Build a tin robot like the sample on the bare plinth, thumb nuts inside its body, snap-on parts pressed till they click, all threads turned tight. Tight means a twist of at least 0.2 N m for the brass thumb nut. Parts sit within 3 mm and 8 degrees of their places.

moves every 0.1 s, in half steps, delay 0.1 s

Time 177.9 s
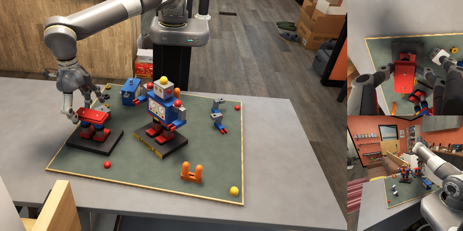C537 R428652452507600498529500596052t500461676i530594676m500536678r470595676e494568520

hold
hold
Rt500511498m500481495
Rt500504500m500494499
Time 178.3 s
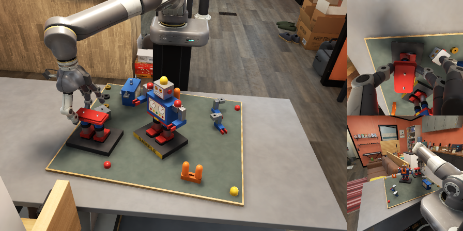C537 R428653452507600498529500596052t500461676i530594676m500536678r470595676e494568520

Rt500499500m500501500
Rt500498500m500502500
R500500500t500497500m500503500
Rt500496500m500503500
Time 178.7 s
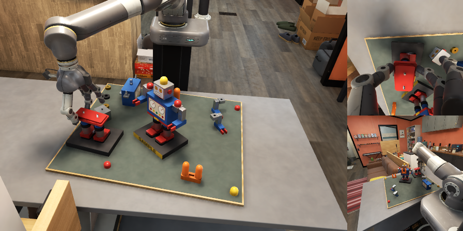C537 R428653452507600498529500596057t500459676i530594676m500538678r470595676e494568520

Rt500494500i500514493m500506500r500514492
Rt500496500i500517491r500517491
Ri500521488r500517490
Ri500515490r500515490
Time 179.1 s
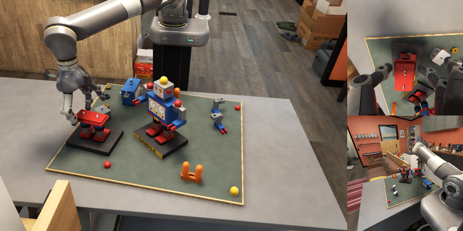C537 R428653452507600498529500596066t500454676i530607669m500544678r470608669e494568520

Ri500512491r500513490
Ri500509493r500510492
Rr500506495
hold
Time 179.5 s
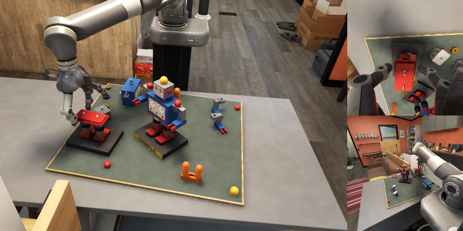C537 R428653452507600498529500596067t500454676i530623658m500544678r470622659e494568520

hold
Rt500497501m500503501r500501499
Rt500486504m500514503
Rt500470504m500530503
Rt500460500m500538500
Rm500532497
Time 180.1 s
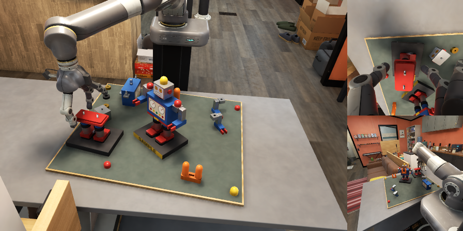C537 R428653452507600498529500596094t500441680i530625657m500558681r470624657e494568520

hold
Rt500489496
hold
Rt500496498
